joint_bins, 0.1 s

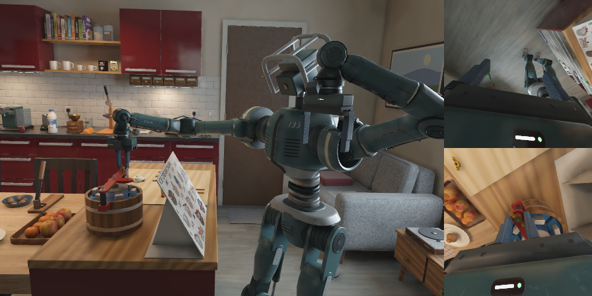R joints 82 50 -62 52 -108 103 137, 555 -480 208, 0 -1 -100, -67 75 -1, 26. L joints 155 67 -117 108 -56 115 -137, 323 339 424, 0 0 -100, 0 -100 0, 110. Torso joints 480. Base. Camera 987 838 564, -57 -80 -20, -82 58 3

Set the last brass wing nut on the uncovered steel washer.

130 127 128 127 128 130 128 59 128 128 128 128 128 128 128 255 128 128 128 128
